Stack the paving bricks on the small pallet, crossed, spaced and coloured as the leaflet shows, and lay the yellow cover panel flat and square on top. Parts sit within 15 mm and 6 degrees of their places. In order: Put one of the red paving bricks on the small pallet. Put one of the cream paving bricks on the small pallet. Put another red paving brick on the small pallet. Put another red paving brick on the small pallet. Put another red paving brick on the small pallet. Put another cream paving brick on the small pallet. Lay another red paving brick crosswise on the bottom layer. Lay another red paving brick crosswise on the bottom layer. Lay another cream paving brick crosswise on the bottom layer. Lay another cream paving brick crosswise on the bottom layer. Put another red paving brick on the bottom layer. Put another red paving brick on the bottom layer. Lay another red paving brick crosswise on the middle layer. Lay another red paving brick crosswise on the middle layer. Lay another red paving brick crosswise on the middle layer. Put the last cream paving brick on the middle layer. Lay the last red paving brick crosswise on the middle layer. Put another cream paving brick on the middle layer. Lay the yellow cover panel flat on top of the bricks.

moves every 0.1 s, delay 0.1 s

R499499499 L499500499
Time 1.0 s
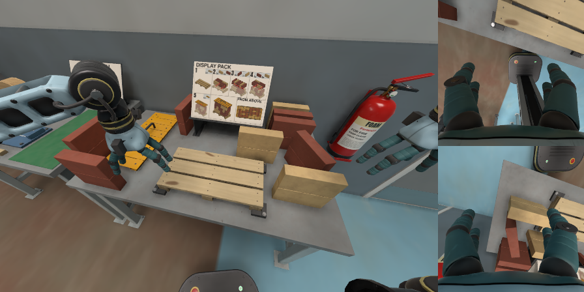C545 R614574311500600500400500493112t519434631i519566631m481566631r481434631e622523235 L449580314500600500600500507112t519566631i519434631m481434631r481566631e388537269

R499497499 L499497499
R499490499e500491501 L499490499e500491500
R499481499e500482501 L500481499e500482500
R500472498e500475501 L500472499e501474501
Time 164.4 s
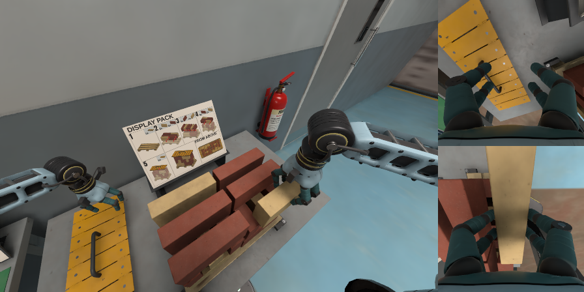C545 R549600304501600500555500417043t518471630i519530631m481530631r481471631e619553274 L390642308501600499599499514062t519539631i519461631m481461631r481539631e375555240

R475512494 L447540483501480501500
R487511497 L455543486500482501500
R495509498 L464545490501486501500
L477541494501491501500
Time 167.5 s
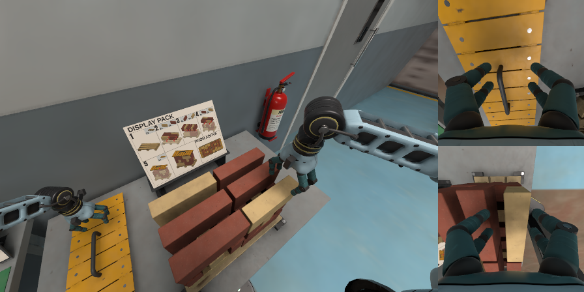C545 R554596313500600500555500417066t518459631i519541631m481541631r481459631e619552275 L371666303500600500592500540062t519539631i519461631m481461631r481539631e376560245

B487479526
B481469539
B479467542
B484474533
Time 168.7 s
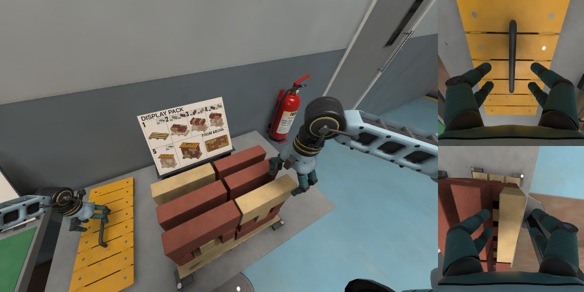C545 R553596313500600500555500417066t518459631i519541631m481541631r481459631e619552276 L370665304500600500592500540062t519539631i519461631m481461631r481539631e376560246

hold
hold
hold
hold
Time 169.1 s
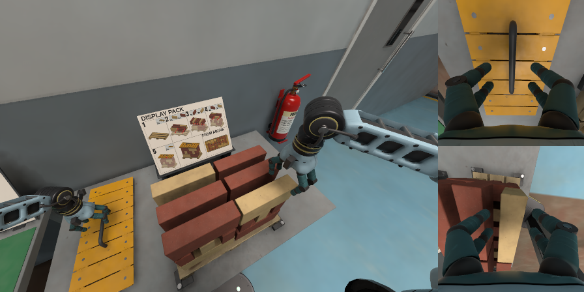C545 R554596313500600500555500417066t518459631i519541631m481541631r481459631e620552275 L371666303500600500592500540062t519539631i519461631m481461631r481539631e377560245

hold
L502516500t499495500i500505500m500505500r500495501
L503531500
L503535500500501500500t500495500i500505500m500505500r500495500
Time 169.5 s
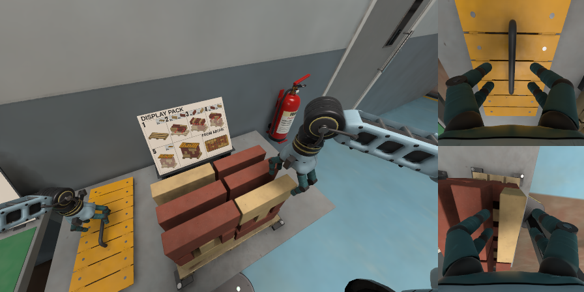C545 R553596313500600500555500417066t518459631i519541631m481541631r481459631e619552275 L371668304500600500592500540058t519537631i519463631m481463631r481537631e376561246

L502528500t500495500i500505500m500505500r500495500
L501518499t500495500i500505500m500505500r500495500
L500512499t500495500i500505500m500505500r500495500
L500507499t500495500i500505500m500505500r500495500
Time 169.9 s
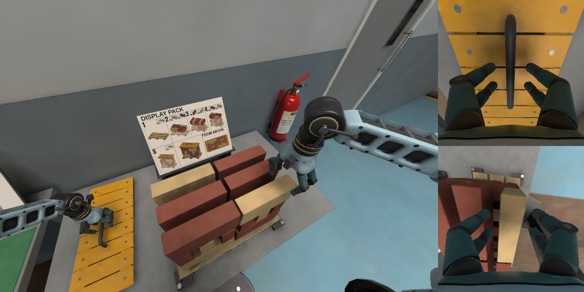C545 R553596313500600500555500417066t518459631i519541631m481541631r481459631e619552275 L371678304500600500592500539045t519530631i519469631m481469631r481531631e379566253

L500504499t500494500i500505500m500505500r500495500
Lt500494500i500506500m500506500r500494500
L501500500t500494500i500506500m500506500r500494500
Lt500494500i500506500m500506500r500494500
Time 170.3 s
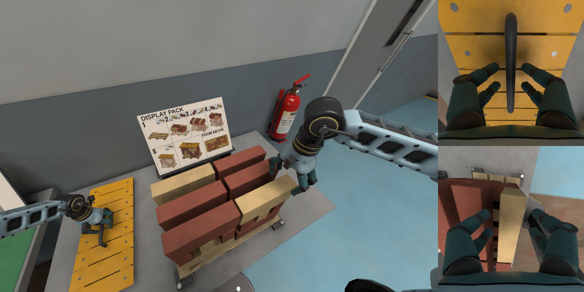C545 R553596313500600500555500417066t518459631i519541631m481541631r481459631e619552275 L371679304500600500592500539033t519524631i519474631m481474631r481526631e380567253

Lt500494500i500506500m500506500r500494500
Lt500494500i500506500m500506500r500494500
Lt500494500i500506500m500506500r500494500
Lt500494500i500506500m500506500r500494500
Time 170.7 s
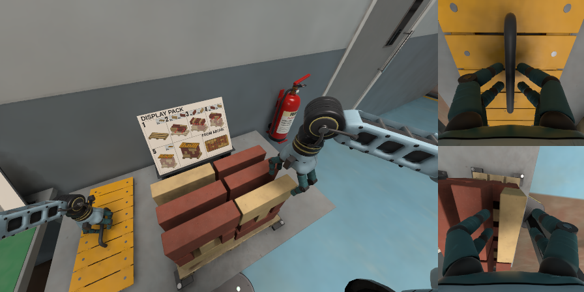C545 R553596313500600500555500417066t518459631i519541631m481541631r481459631e619552275 L371680304500600500592500539017t519515631i519482631m481482631r481518631e380567254

Lt500494500i500506500m500506500r500494500
Lt500494500i500506500m500506500r500494500
Lt500494500i500506500m500506500r500494500
Lt500494500i500506500m500506500r500494500
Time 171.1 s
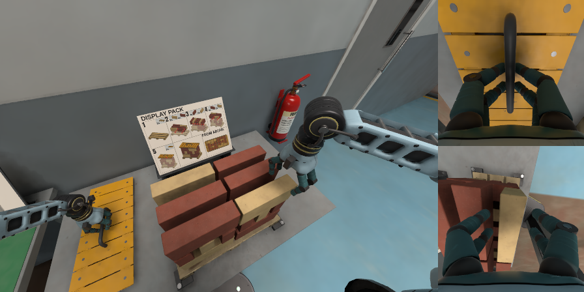C545 R553596313500600500555500417066t518459631i519541631m481541631r481459631e619552275 L371680304500600500592500539005t519509631i519488631m481488631r481512631e380567254

Li500506500m500506500r500494500
Li500506500m500506500r500495500
Lt500491495i500513493m500512494r500488494
Lt500480488i500528481m500527482r500473482
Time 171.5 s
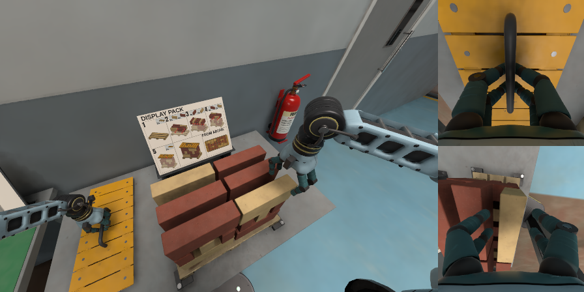C545 R553596313500600500555500417066t518459631i519541631m481541631r481459631e619552275 L371680304500600500592500539000t519505632i519493632m481493632r481506631e380567253

Lt500472479i500539466m500538467r500462467
Lt500472480m500538467
Li500538467r500463468
hold
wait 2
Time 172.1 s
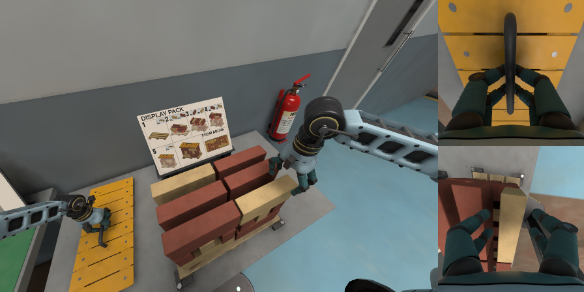C545 R554596313500600500555500417066t518459631i519541631m481541631r481459631e619552275 L371680304500600500592500539000t518503630i519495630m481495630r481503630e380567254

hold
L500497500
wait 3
R507491499
R514482500
R527473502
R538469503
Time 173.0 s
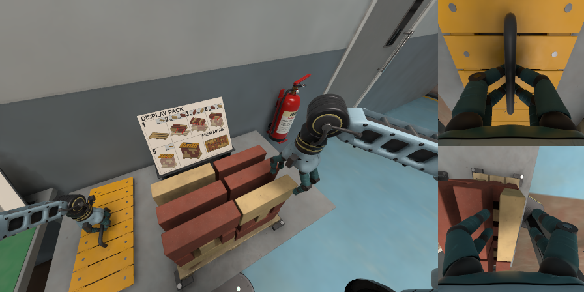C545 R556593313500600500555500417066t518459631i519541631m481541631r481459631e621551272 L371680304500600500592500539000t518503630i519495630m481495630r481503630e380567254

R544468503
R543469503
R534472502
R524476501
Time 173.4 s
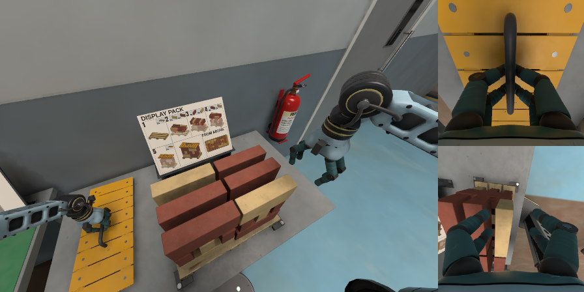C545 R570582315499600500555501417066t518459631i519541631m481542631r481459631e624549265 L371680304500600500592500539000t518503630i519495630m481495630r481503630e380567254

R513484500
hold
hold
hold
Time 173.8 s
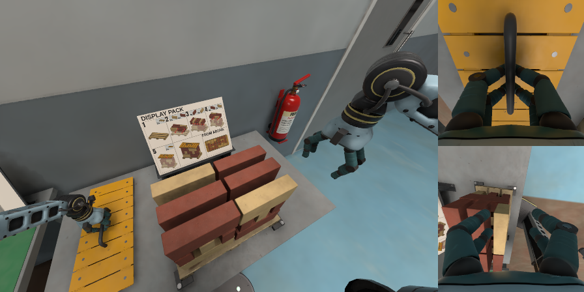C545 R574577315500600500555500417066t518459631i519541631m481542631r481459631e625549264 L371680304500600500592500539000t518503630i519495630m481495630r481503630e380567254

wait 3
R502500499
hold
hold
R502500498
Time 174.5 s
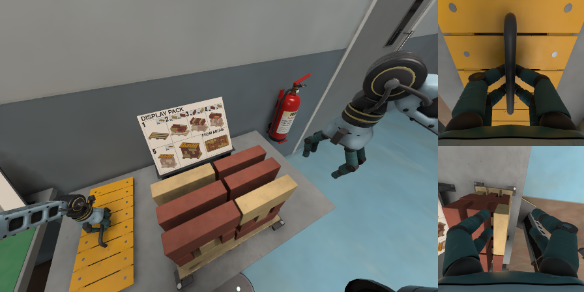C545 R574577315500600500555500417066t518459631i519541631m481542631r481459631e625549264 L371680304500600500592500539000t518503630i519495630m481495630r481503630e380567254

hold
hold
hold
R501500499 L500485499
L500471499
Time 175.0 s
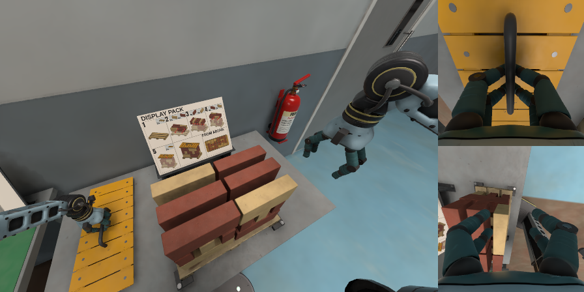C545 R574577315500600500555500417066t518459631i519541631m481542631r481459631e625549264 L371680303500600500592500539000t518502630i519495630m481495630r481503630e380567253

L501452500
L503437499
L505420498
L507417497500501500500
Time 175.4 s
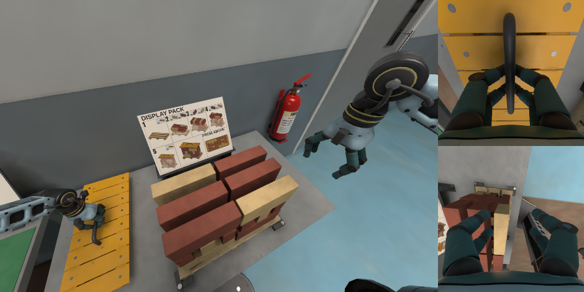C545 R575577315500600500555500417066t518459631i519541631m481542631r481459631e626549263 L372662303500600500592500539000t519502630i519495630m481495630r481503630e376559243

L509419496500502500500
L511424496500504500500
L514427496499504500500
L516427495499505500500
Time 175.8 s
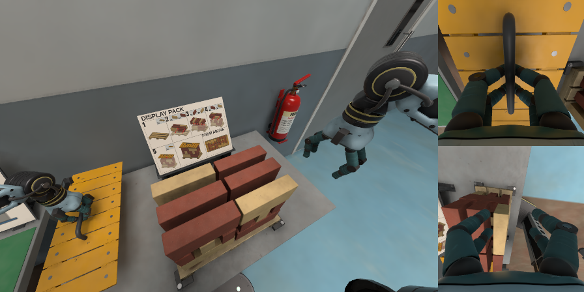C545 R574577315500600500555500417066t518459631i519541631m481542631r481459631e625549264 L375638302500600501593500536000t519502630i519495630m481495630r481503630e375555230

L520427494499506500500
L523426494500507499500
L527427494500508500500
L530429494499509500500
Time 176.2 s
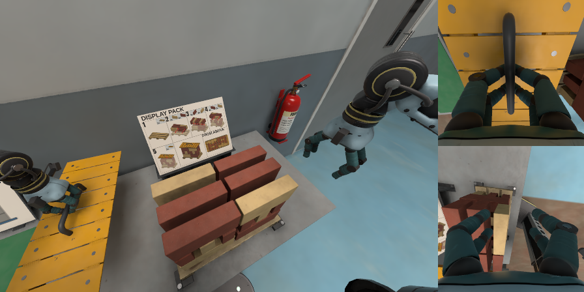C545 R574577315500600500555500417066t518459631i519541631m481542631r481459631e625549264 L380618301500600501595500530000t519502630i519495630m481495630r481503630e375554225

L534432495499510500500
L538435495499512500500
L544439497499514500500
L550444498499516500500
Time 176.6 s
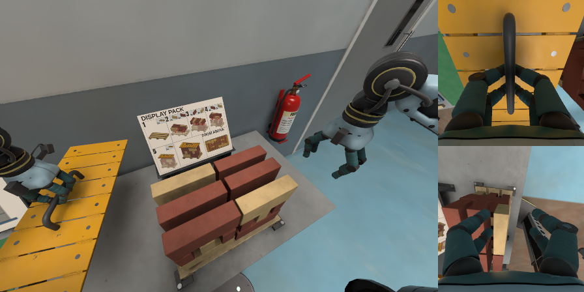C545 R574577315500600500555500417066t518459631i519541631m481542631r481459631e625549264 L391597300500600501598500519000t519502630i519495630m481495630r481503630e375553225

L557451501500518499500
L562459504500519499500e503487539
L566468508500521500500e505482545
L568476511499522500500r500464469e510477552
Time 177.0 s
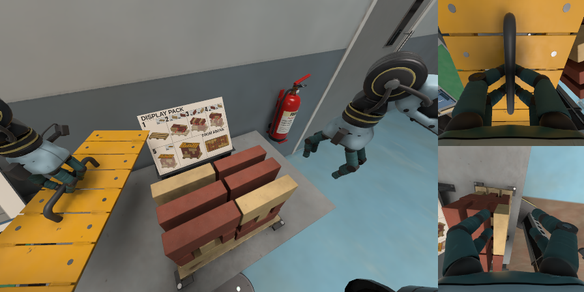C545 R574577315500600500555500417066t518459631i519541631m481542631r481459631e625549264 L412582302500600501600500495000t519502630i519495630m481495630r481503630e375549238

L569483513499522500500e514477554
L570488515500522500500e518479555
L570492516500522499500e524480556
L570494516500522499500e530481556
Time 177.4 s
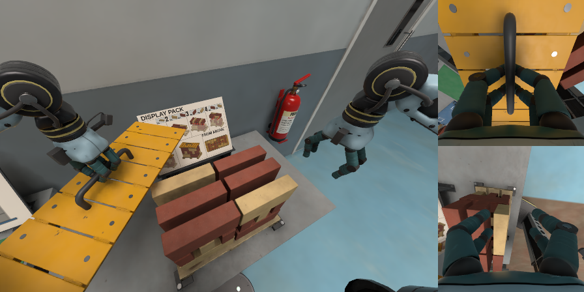C545 R574577315500600500555500417066t518459631i519541631m481542631r481459631e625549264 L432579306499600500596501473000t519502630i519495630m481495630r481503629e378543251

L571496516500523499500e535483555
L571496515501523499500e540484552
L571497513501523499500e545487550
L571497511501523499500e547489545
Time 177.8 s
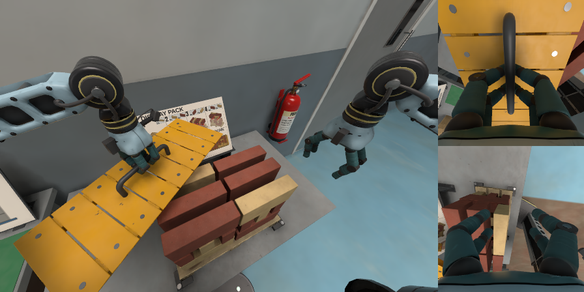C545 R574577315500600500555500417066t518459631i519541631m481542631r481459631e625549263 L457579313499600499584501446000t519502630i519495630m481495630r481503629e393536274

L571497508501523499500e552491542
L572498505501523499500e554493537
L572498500501522499500e557495533
L571499496500522499500e557496527
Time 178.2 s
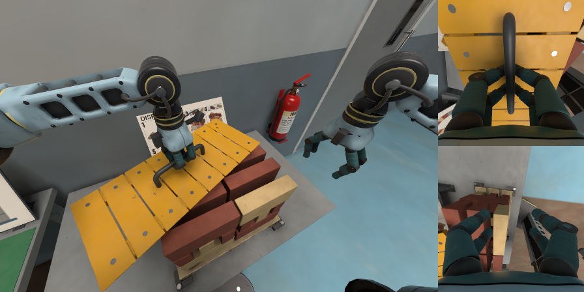C545 R574577315500600500555500417066t518459631i519541631m481542631r481459631e624549263 L478580316499600500570501428000t519502630i519495630m481495630r481503630e406534285

L567500491500521499500e555499522
L560502487501520499500e551499516
L547505487501515498500e539502511
L532508488501511498500e527503507
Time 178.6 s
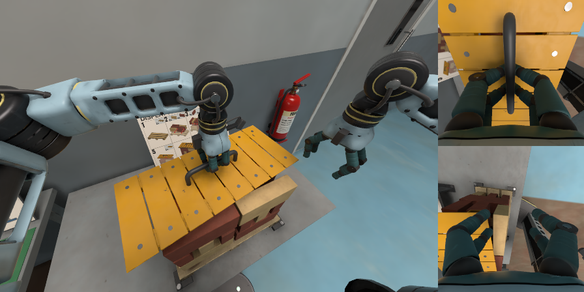C545 R574577315500600500555500417066t518459631i519541631m481542631r481459631e624549263 L501583313499600500549501413000t519502630i519495630m481495630r481503629e428533294

L517505492e515504504
L507501495e507500501
hold
hold
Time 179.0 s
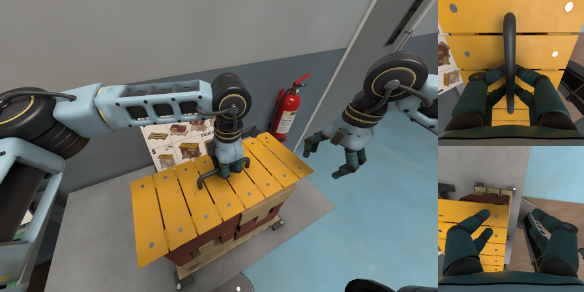C545 R574577315500600500555500417066t518459631i519541631m481542631r481459631e624549263 L506585312500600500545500411000t519502630i519495630m481495630r481503630e431534295

hold
hold
hold
L498495498
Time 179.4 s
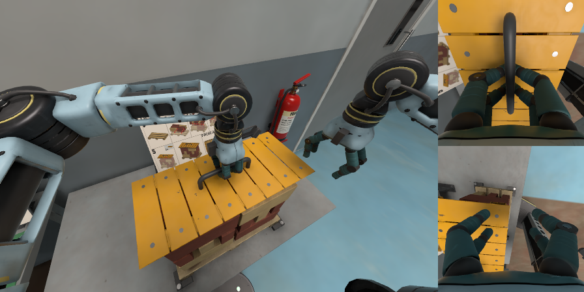C545 R574577315500600500555500417066t518459631i519541631m481542631r481459631e624549263 L506585312500600500545500411000t519502630i519495630m481495630r481503629e431534295

L497496497
hold
hold
hold
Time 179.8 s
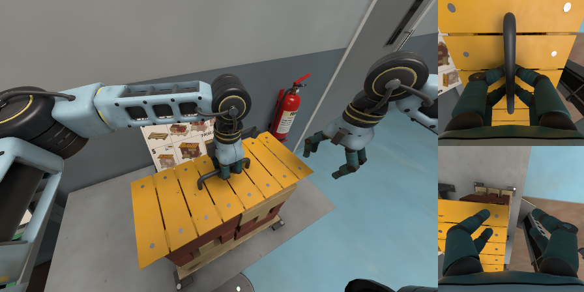C545 R574577315500600500555500417066t518459631i519541631m481542631r481459631e624549263 L506586312500600500545500411000t519502630i519495630m481495630r481503629e431534295

L499496498
L499500497500501500500
L498506496500502500500
L498509496
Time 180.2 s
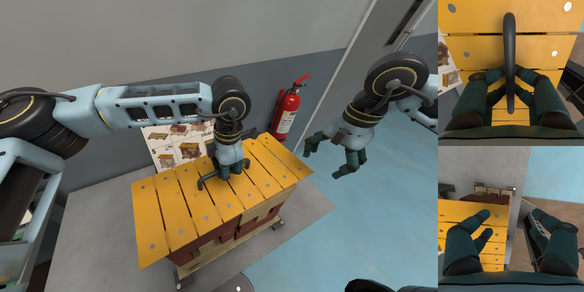C545 R574577315500600500555500417066t518459631i519541631m481542631r481459631e624549263 L506587312500600500544500410000t519502630i519495630m481495630r481503630e431535295

L498509497
L499506498500501500500
L499503498
L499501498
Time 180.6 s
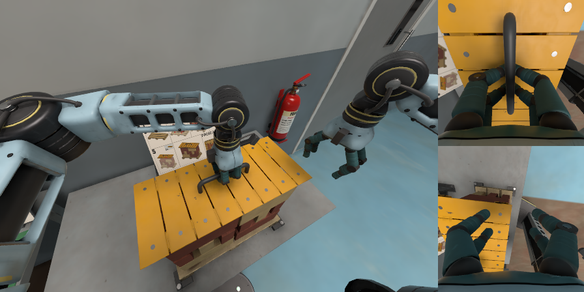C545 R574577315500600500555500417066t518459631i519541631m481542631r481459631e624549263 L506591311500600500543500410000t519502630i519495630m481495630r481503629e431537296

hold
hold
hold
L499503498t500480487i500531478m500530478r500471479
Lt500495498i500511495m500511495r500491496
